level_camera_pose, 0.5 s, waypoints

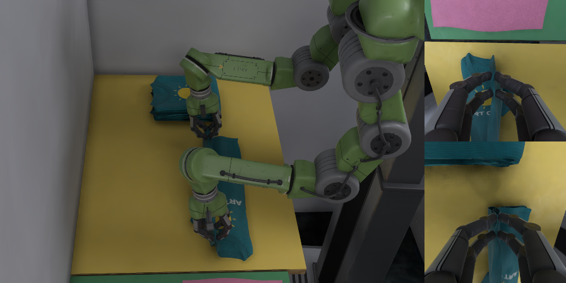R 58 1226 1294, 16 99 1, 98 -16 7, 0, tips 18 -3 146, 18 12 147, -18 10 147, -18 -6 147. L 77 1226 924, 18 98 1, -98 18 -7, 0, tips 18 3 147, 18 -12 147, -18 -10 147, -18 6 147. Base. Camera 1293, 4 70 71, 100 -6 0
R515807574516599501598484507000t500500500i500500500m500500500r500500500 L519807481518598501402518493000t500500500i500500500m500500500r500500500 B500500500

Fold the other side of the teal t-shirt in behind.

R509811573522597501597477507000t500531478i500455468m500455466r500543464 L514811480524597502403525493000t500468477i500545468m500545466r500457466
